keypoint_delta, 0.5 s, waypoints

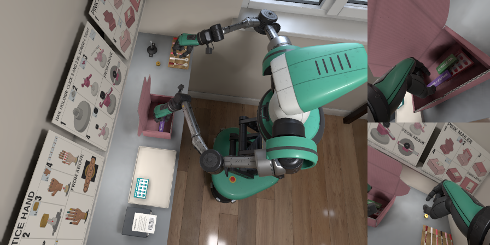R 4 1044 792, -38 92 -10, -92 -36 18, 3, tips 15 33 123, 16 59 124, 6 43 73, -10 40 65, -21 39 59. L -79 1262 541, -2 97 -26, 99 -1 -12, 20, tips 15 -23 124, 15 -71 126, 7 -44 74, -10 -40 66, -22 -39 59. Base. Camera 1324, 3 92 38, 100 -3 0

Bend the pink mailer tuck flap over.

R462459413503502511490496513t500496502i499506502m500500502r500500501l500500500 L488447411510501618519502617t500501500i500500500m500500500r500500500l500500500 B500500500
